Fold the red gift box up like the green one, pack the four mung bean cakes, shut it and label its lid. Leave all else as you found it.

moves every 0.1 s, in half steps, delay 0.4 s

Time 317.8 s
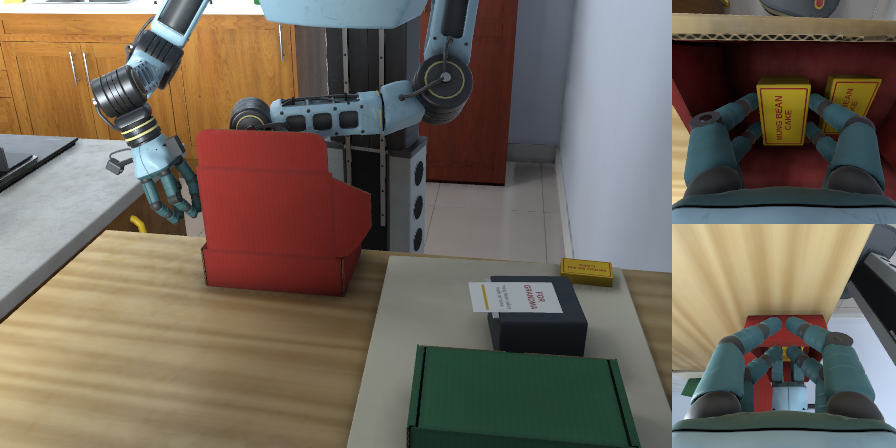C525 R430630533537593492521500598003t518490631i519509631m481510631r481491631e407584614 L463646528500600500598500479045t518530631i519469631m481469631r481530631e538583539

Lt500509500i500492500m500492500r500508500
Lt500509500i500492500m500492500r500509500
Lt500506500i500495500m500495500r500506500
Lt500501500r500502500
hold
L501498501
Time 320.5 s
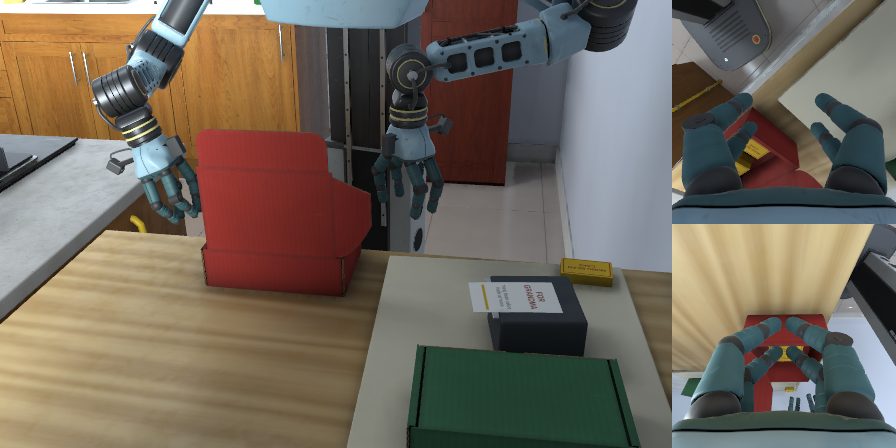C525 R431630533537593492521500598003t518490631i519509631m481510631r481491631e407584614 L528627530500600500555500416064t519540631i519460631m481460631r481540631e601552540

L634498458499550499500
L631498458499550499500e506436530
L631498458499550499500
L628500458499548499500
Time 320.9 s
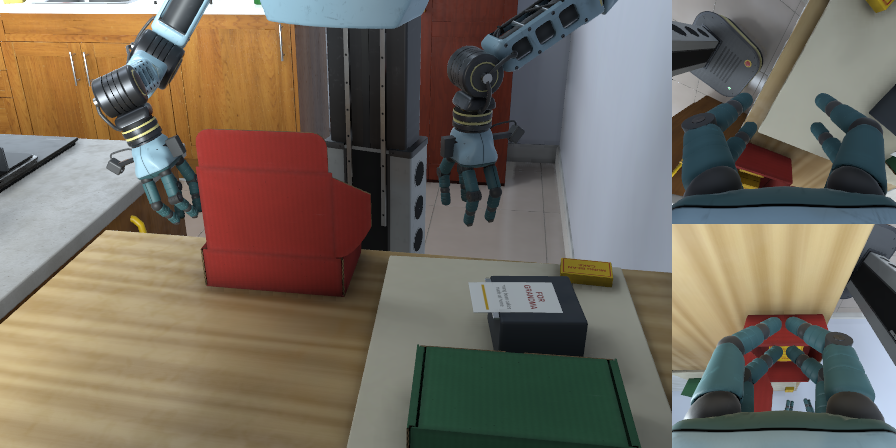C525 R431630533537593492521500598003t518490631i519509631m481510631r481491631e407584614 L551627523500600500528500404064t519540631i519460631m481460631r481540631e610529547

L627504459499546499500
L604522467499538499500
L567550480499526499500
L531558492499514499500
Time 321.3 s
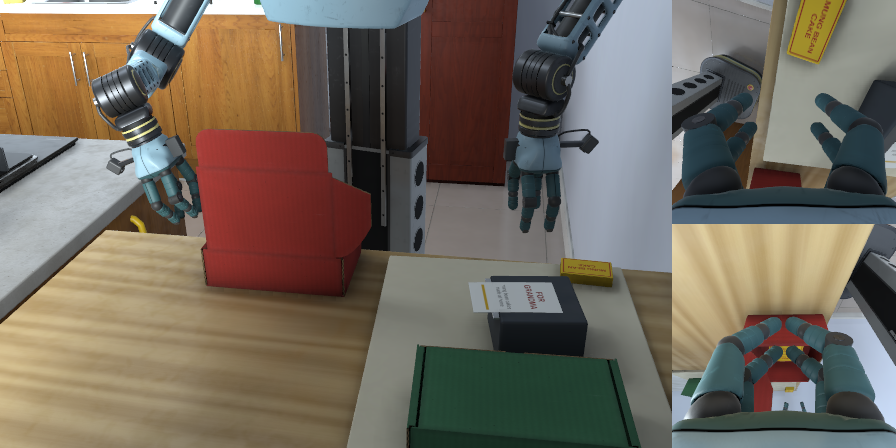C525 R431630533537593492521500598003t518490631i519509631m481510631r481491631e407584614 L575628515500600500497500400064t519540631i519460631m481460631r481540631e611516552

L510540499
hold
hold
hold
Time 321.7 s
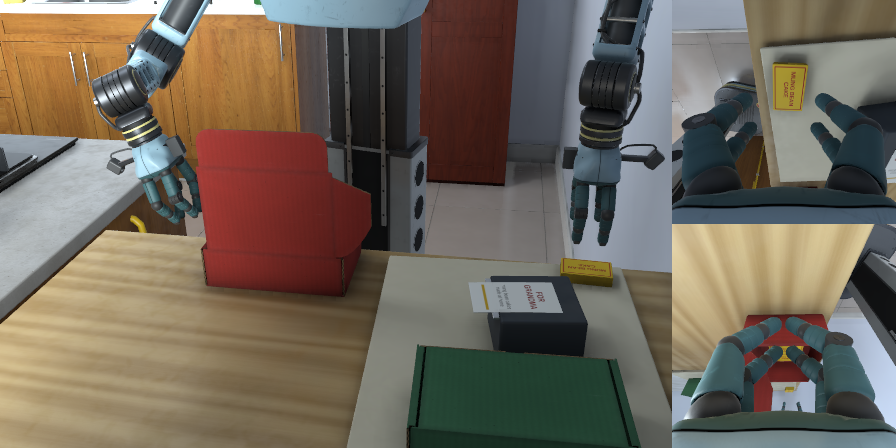C525 R431630533537593492521500598003t518490631i519509631m481510631r481491631e407584614 L594631508500600500474500403064t519540631i519460631m481460631r481540631e611516553

L498498504500502500500
hold
hold
hold
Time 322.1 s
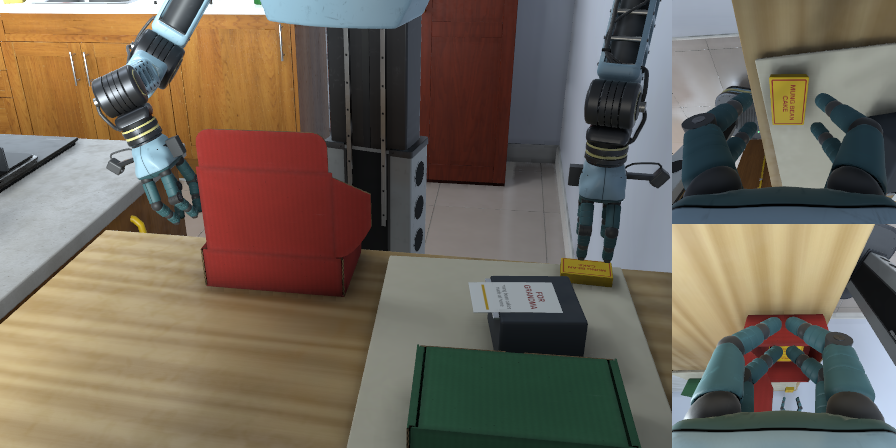C525 R431630533537593492521500598003t518490631i519509631m481510631r481491631e407584614 L596637507500600500472500404064t519540631i519460631m481460631r481540631e611520551

L490516498500498500500
L483534497
L482546495
L487548498
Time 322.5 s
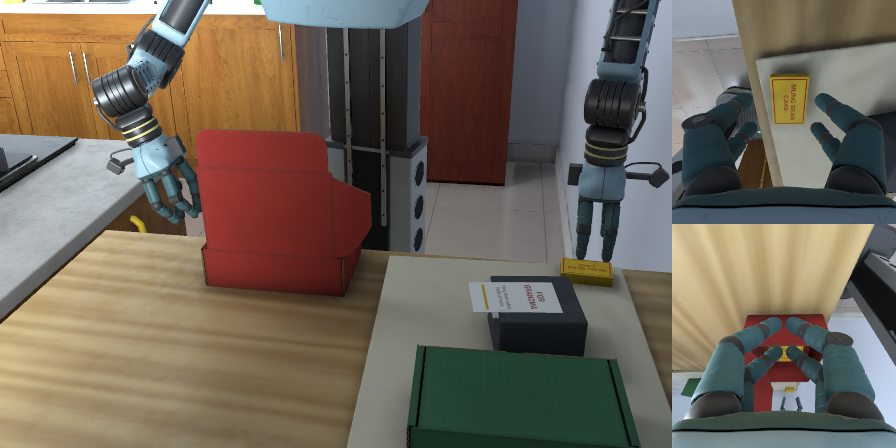C525 R431630533537593492521500598003t518490631i519509631m481510631r481491631e407584614 L596637508500600500471500404064t519540631i519460631m481460631r481540631e611520551

L493542501
L497532503
L498518504
hold
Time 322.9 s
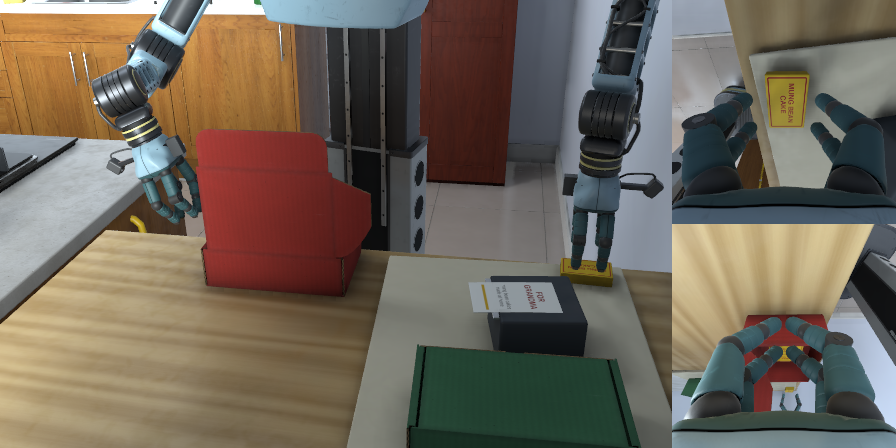C525 R431630533537593492521500598003t518490631i519509631m481510631r481491631e407584614 L594642507500600500472500404064t519540631i519460631m481460631r481540631e611525549

hold
hold
hold
hold
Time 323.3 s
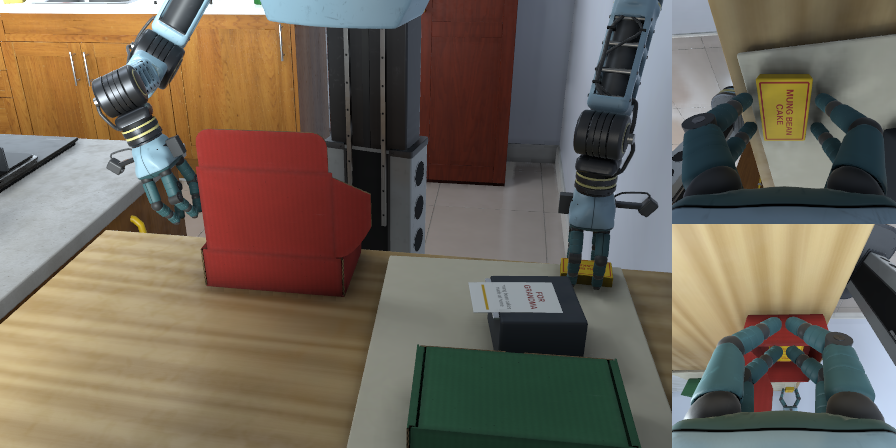C525 R431630533537593492521500598003t518490631i519509631m481510631r481491631e407584614 L593648507500600500472500404064t519540631i519460631m481460631r481540631e610531548

L499498501
L497498503
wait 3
Lt500495500i500505500m500505500r500495500
hold
Lt500495500i500505500m500505500r500495500
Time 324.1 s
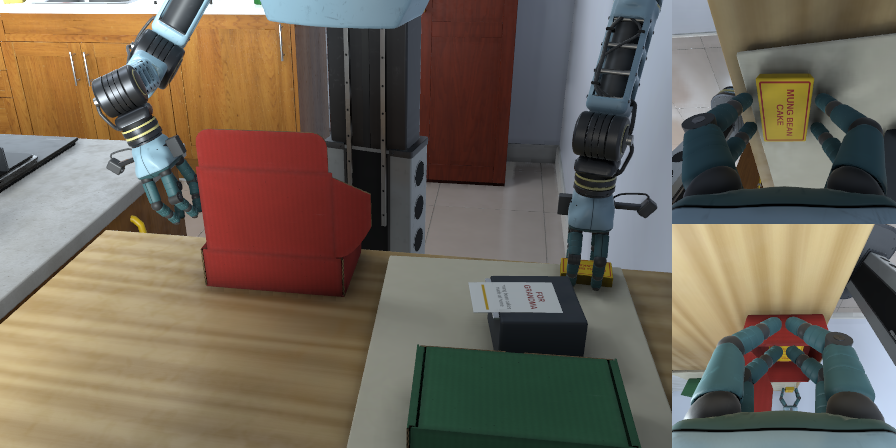C525 R431630533537593492521500598003t518490631i519509631m481510631r481491631e407584614 L593648507500600500472500404064t519540631i519460631m481460631r481540631e610531548

Lt500495500i500505500m500505500r500495500
Lt500495500i500505500m500505500r500495500
Lt500495500i500505500m500505500r500495500
Lt500500501i500501500m500505500r500495500
Lt500498499i500504499m500504499
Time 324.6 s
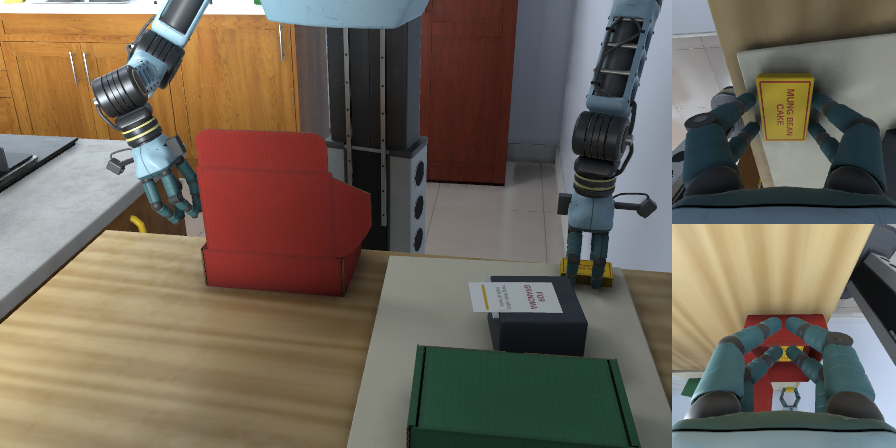C525 R431630533537593492521500598003t518490631i519509631m481510631r481491631e407584614 L593648507500600500472500404057t519536631i519463631m481463631r481537631e610531548

Lt500493499i500511498m500511498r500490498
Lt500488497i500517496m500517496r500484496
Li500517497m500517496r500483496
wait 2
L500480503
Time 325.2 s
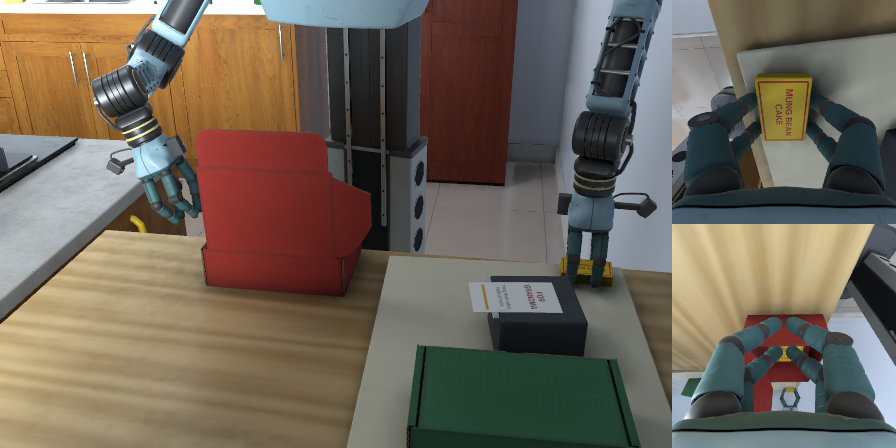C525 R431630533537593492521500598003t518490631i519509631m481510631r481491631e407584614 L593648507500600500472500404049t519532631i519467631m481468631r481532631e610531548

L500460503
L499426501
L494402503500498500500
L474402511500490500500
L450420520501478501500
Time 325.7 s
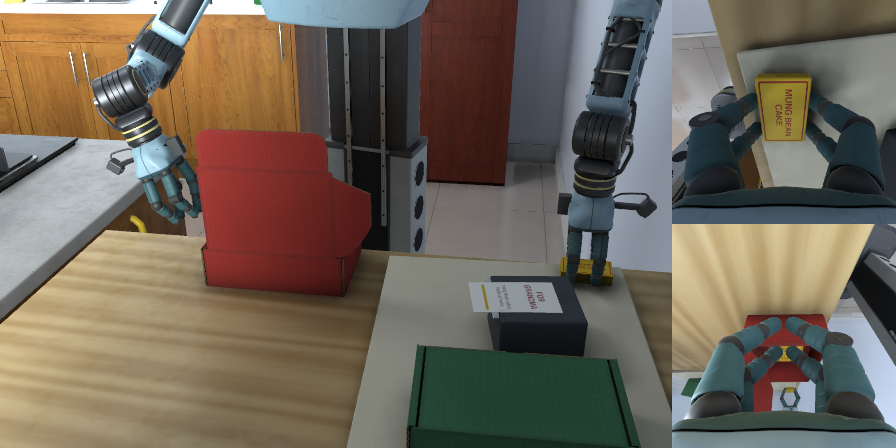C525 R431630533537593492521500598003t518490631i519509631m481510631r481491631e407584614 L593648507500600500472500404045t519530630i519469631m481469631r481531631e610530548

L417452532501464501500
L392478543501454501500
L377492548500448500500
L370496549500446500500
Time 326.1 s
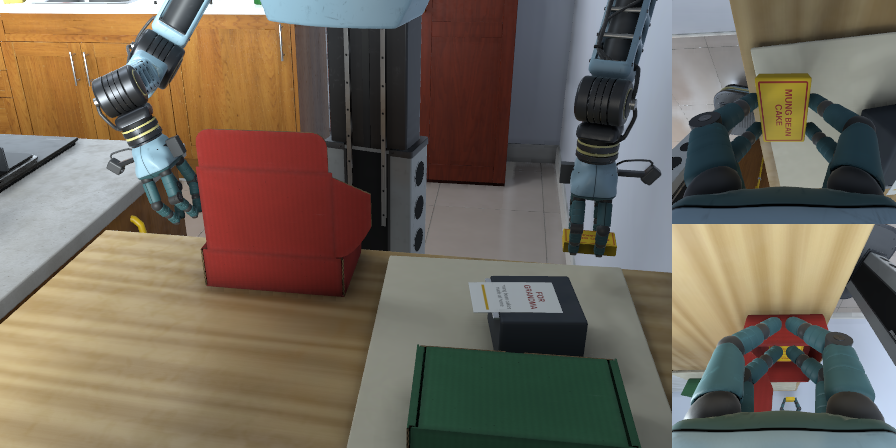C525 R431630533537593492521500598003t518490631i519509631m481510631r481491631e407584614 L592633507500600500474500404045t519530630i519469631m481469631r481531631e611519551

L370498549500444500500
L370498549501444501500
L370498549500444503500
L370498549500444503500
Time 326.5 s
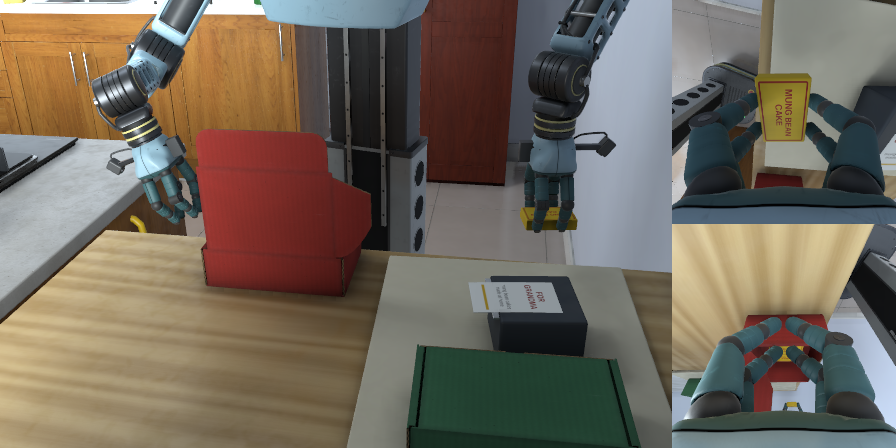C525 R431630533537593492521500598003t518490631i519509631m481510631r481491631e407584614 L574627513500600500499500400045t519530630i519469631m481469631r481531631e611517552

L370498549500444500500
L372498548500446500500e444624462
L369500542501446501500e427626462
L369500534500446503500e409622465
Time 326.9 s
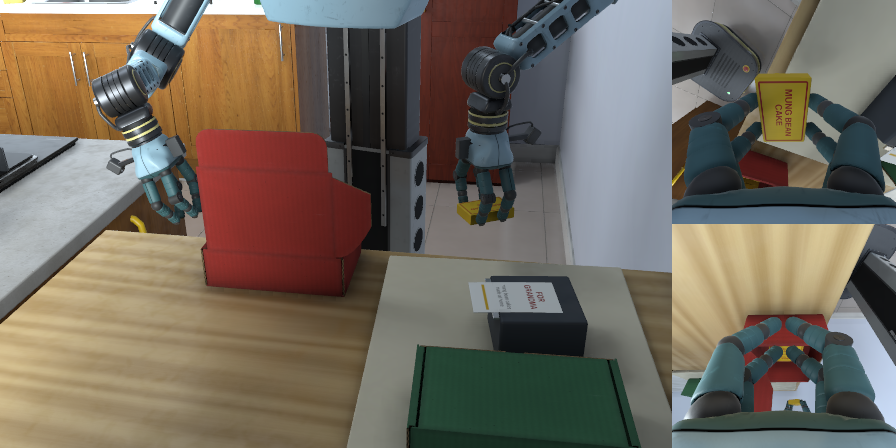C525 R431630533537593492521500598003t518490631i519509631m481510631r481491631e407584614 L551627522500600500532500405045t519530630i519469631m481469631r481531631e610530547

L366502525500444503500e393618472
L365502515500444500500e377606476
L364504508500446500500
L364504500500446500500
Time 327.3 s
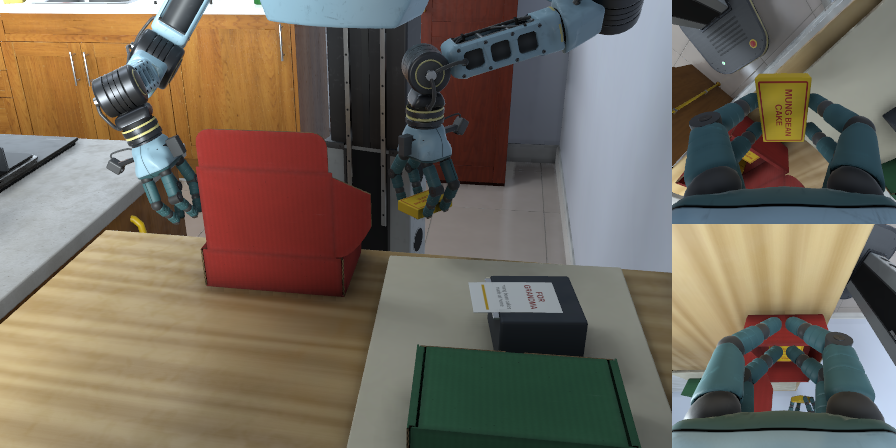C525 R431630533537593492521500598003t518490631i519509631m481510631r481491631e407584614 L531627529500600500559500419045t519530630i519469631m481469631r481531631e601552540

L372506479500446503500
L385508461500448503500
L420512460500462503500
L455520468499478501500
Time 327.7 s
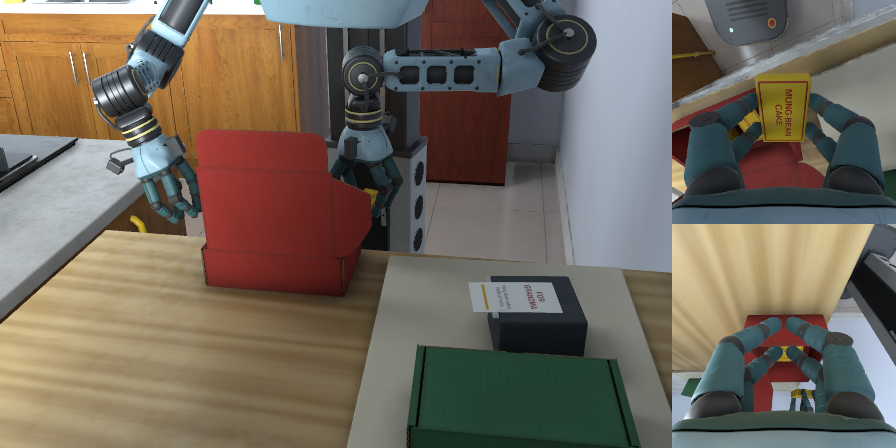C525 R431630533537593492521500598003t518490631i519509631m481510631r481491631e407584614 L504628532501600500585500447045t519530630i519469631m481469631r481531631e580571535

L482536476
L493550481
L499558487
L500558492
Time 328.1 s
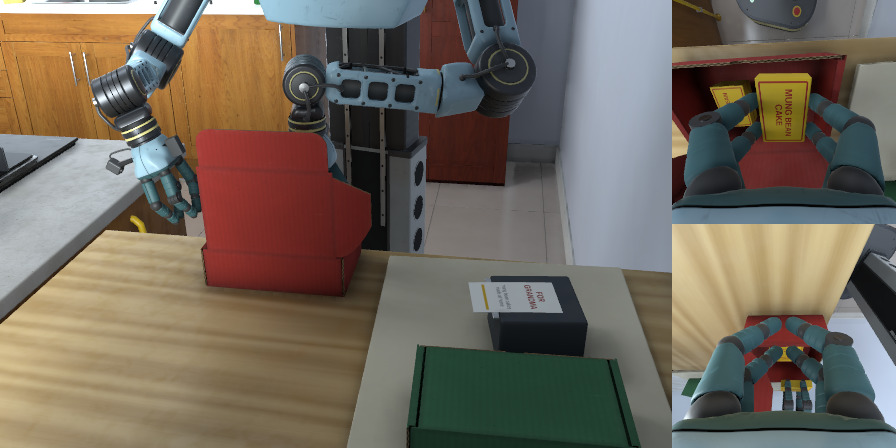C525 R430630533537593492521500598003t518490631i519509631m481510631r481491631e407584614 L483630527501600501597500475045t519530630i519469631m481469631r481531631e559579534

L502550496
L501538501
L503522503
hold
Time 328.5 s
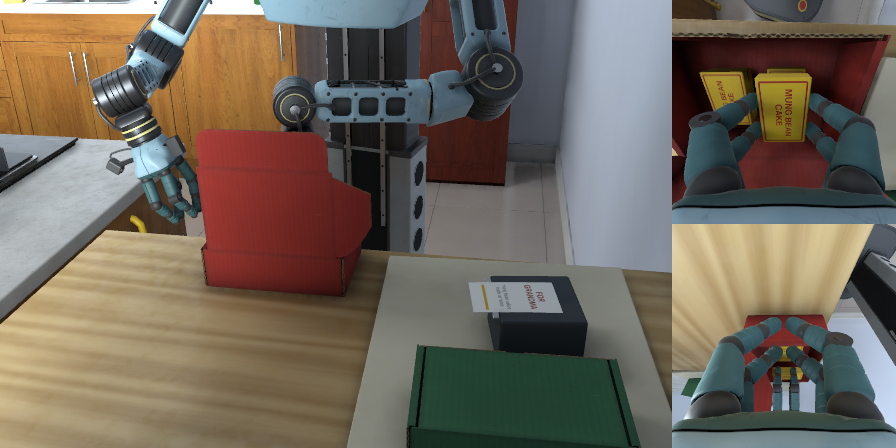C525 R431630533537593492521500598003t518490631i519509631m481510631r481491631e407584614 L481638523501600501598500479045t519530630i519469631m481469631r481531631e556581535

hold
hold
hold
hold
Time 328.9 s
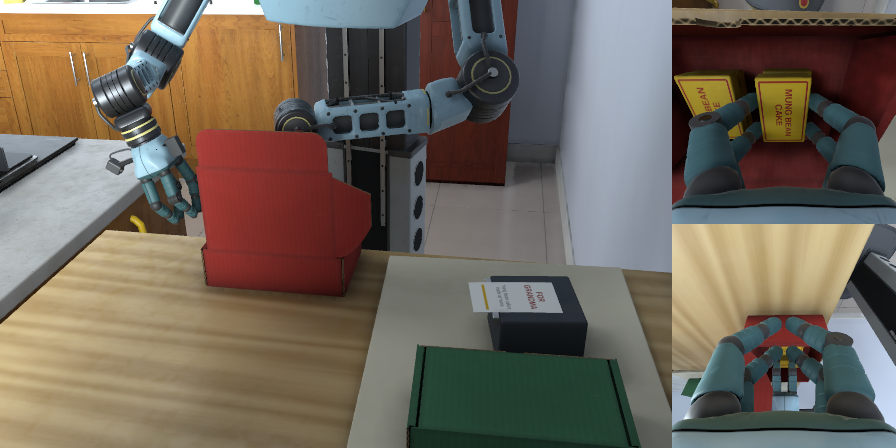C525 R431630533537593492521500598003t518490631i519509631m481510631r481491631e407584614 L481646523500600500598500479045t519530630i519469631m481469631r481531631e555582537

hold
L503498500
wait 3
Rt500495500i500506500m500505500r500494500 Lt500493499i500512498m500512498r500488498
Rt500483500i500518500m500517500r500482500 Lt500498500i500504500m500504500r500496500
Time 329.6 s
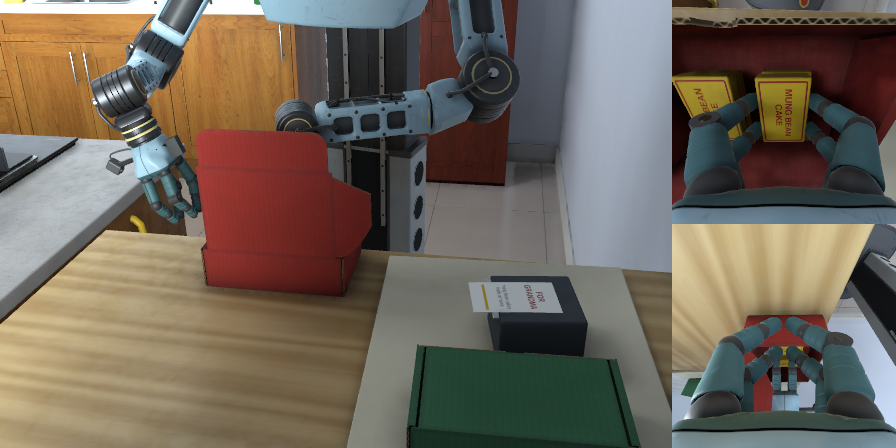C525 R431630533537593492521500598003t518490631i519509631m481510631r481491631e407584614 L481646523500600500598500479045t519530630i519469631m481469631r481531631e556582537

Rt500477500i500529500m500529500r500471500 Lt500501500i500499500m500499500r500501500
Rt500469501i500537500m500537500r500463500 Lt500503500i500497500m500497500r500503500
Rt500468499i500533499m500533499r500467499 Lt500504500i500496500m500496500r500504500
Rm500522499
Ri500512499r500488499
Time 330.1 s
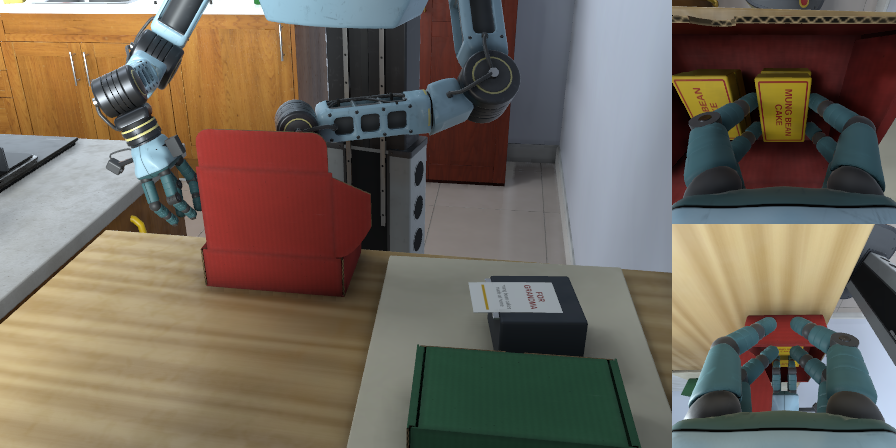C525 R431630533537593492521500598022t518480632i519518631m481518631r481482632e407584614 L481646523500600500598500479047t519531631i519468631m481468631r481531631e556582537

Lt500501500i500499500
Ri500502500m500502500 Lt500501500
hold
L501498501
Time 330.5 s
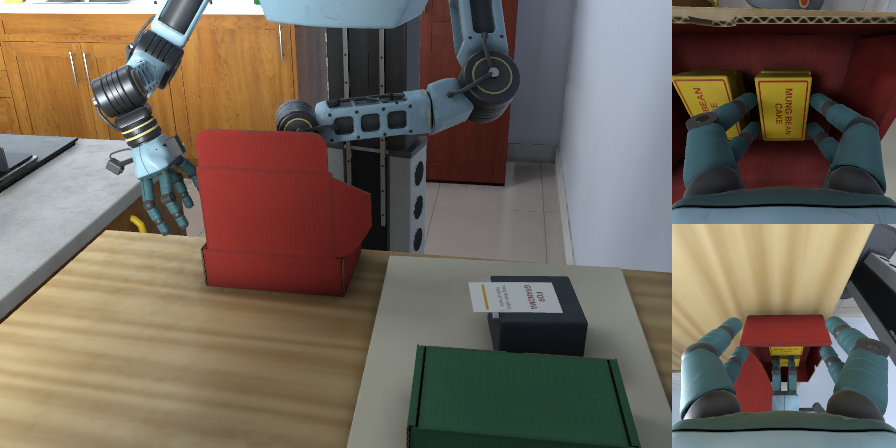C525 R431630533537593492521500598090t518447631i519553631m481553631r481447631e407584614 L481646523500600500598500479054t519535631i519464631m481465631r481535631e556582537

hold
L501492501
L503468506
L503442511
L506428527
L517428541
L547442549
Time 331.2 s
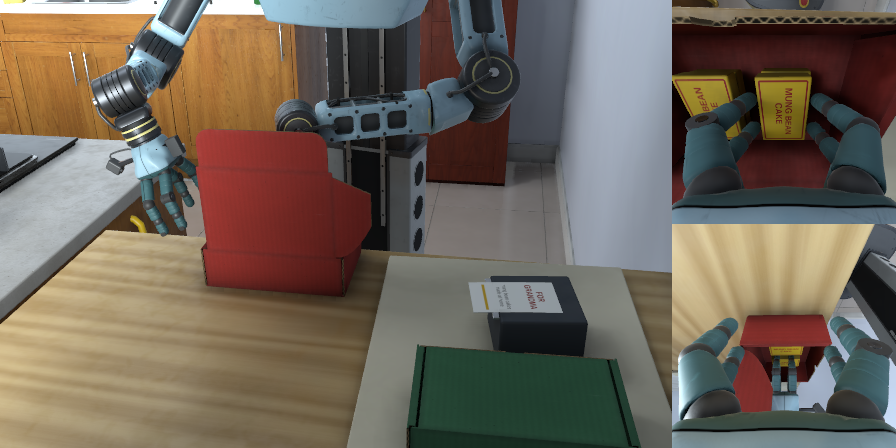C525 R431630533537593492521500598095t518444631i519556631m481556631r481444631e407584614 L481646523500600500598500479056t519535631i519464631m481464631r481535631e556582537

R507500502 L577456548
R534514495 L607474533
R561528489 L625484518
R555536491 L634492507
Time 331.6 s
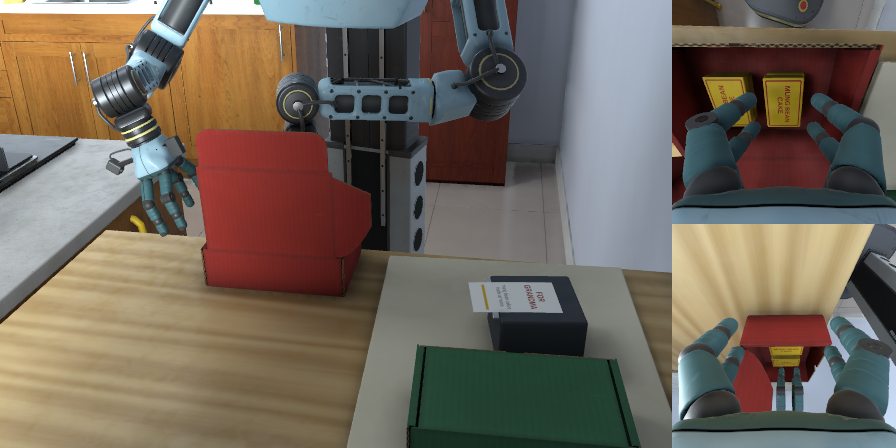C525 R431630533537593492521500598095t518444631i519556631m481556631r481444631e407584614 L482636525500600500598500479056t519536631i519464631m481464631r481535631e558580535

R533536496 L633492500501498501500
R510530502 L613482486504492510500
R500522503 L584468469508486520500
L548450446513478537500
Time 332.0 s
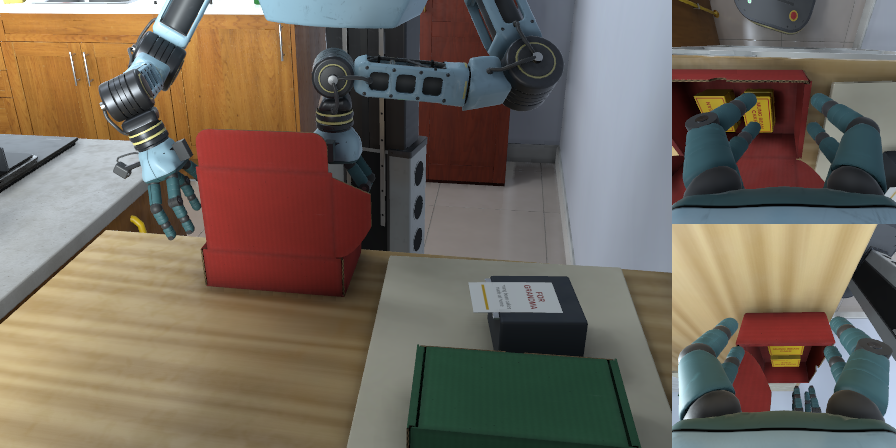C525 R435632532537593492521500598095t518444631i519556631m481556631r481444631e409585613 L498628532499600500598501479056t519536631i519464631m481464631r481535631e575577537

L517436425516470551500
L498424411517464561500
L489420405518460565500
Rm500500501 L488420404518458565500
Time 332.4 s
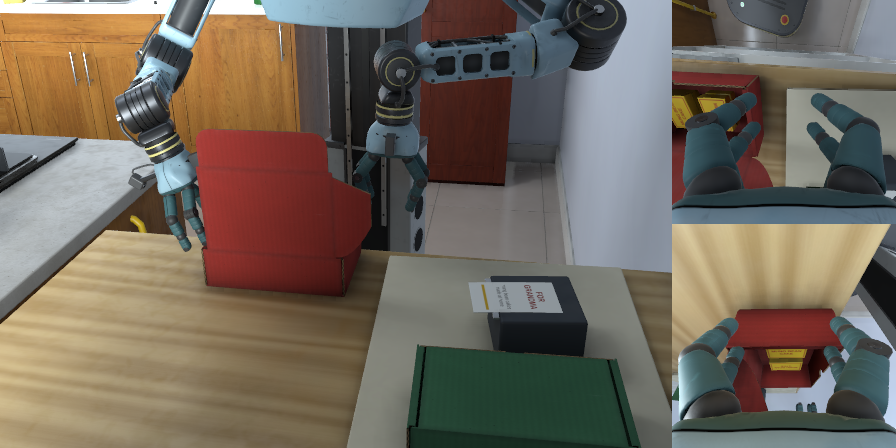C525 R439636532537592492521500598095t518444631i519556631m481556631r481444631e411586612 L519625530493600502598507483056t519536631i519464631m481464631r481535631e597560541

L487422405517458567500
L473430420517458567500
L456440440517458567500
L428456472518458568500
